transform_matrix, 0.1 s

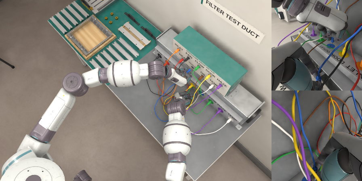R 1062 -71 61, 87 -25 -43, -1 85 -52, 0, tips 20 43 153, 24 72 155, 9 56 78. L 1097 22 211, 88 13 -46, 4 94 34, 0, tips 21 -43 153, 25 -72 155, 9 -56 78. Base. Camera 546 -370 1479, 18 37 -91, 75 -65 -12
right matrix: -0.496 -0.006 0.869 1.062 -0.455 0.853 -0.254 -0.071 -0.740 -0.521 -0.426 0.061; gripper: 0.000; thumb: 0.020 0.043 0.153; index: 0.024 0.072 0.155; middle: 0.009 0.056 0.078
left matrix: -0.481 0.035 0.876 1.097 0.311 0.941 0.133 0.022 -0.820 0.336 -0.463 0.211; gripper: 0.000; thumb: 0.021 -0.043 0.153; index: 0.025 -0.072 0.155; middle: 0.009 -0.056 0.078
base: 0.000 0.000 0.000

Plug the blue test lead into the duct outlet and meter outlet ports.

right matrix: -0.490 -0.003 0.872 1.076 -0.455 0.854 -0.253 -0.085 -0.744 -0.520 -0.420 0.052; thumb: 0.024 0.063 0.146; index: 0.027 0.052 0.147; middle: 0.009 0.056 0.079
left matrix: -0.479 0.029 0.877 1.097 0.309 0.941 0.137 0.023 -0.822 0.337 -0.460 0.211; thumb: 0.022 -0.052 0.150; index: 0.025 -0.063 0.152
